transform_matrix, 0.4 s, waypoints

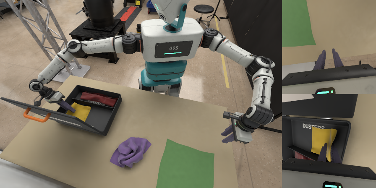R 262 -676 30, 15 39 -91, -33 -84 -42, 16. L 562 232 82, 0 0 -100, -93 37 -1, 28. Base. Camera 746 -230 780, -61 4 -79, 10 99 -2
right matrix: 0.930 -0.334 0.154 0.262 -0.368 -0.843 0.393 -0.676 -0.001 -0.422 -0.907 0.030; gripper: 0.016
left matrix: -0.370 -0.929 0.004 0.562 -0.929 0.370 -0.004 0.232 0.003 -0.005 -1.000 0.082; gripper: 0.028
base: 0.000 0.000 0.000

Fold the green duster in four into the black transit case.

right matrix: 0.930 -0.353 0.104 0.256 -0.368 -0.893 0.260 -0.690 0.001 -0.280 -0.960 0.047
left matrix: -0.370 -0.929 0.004 0.562 -0.929 0.370 -0.005 0.232 0.003 -0.005 -1.000 0.082
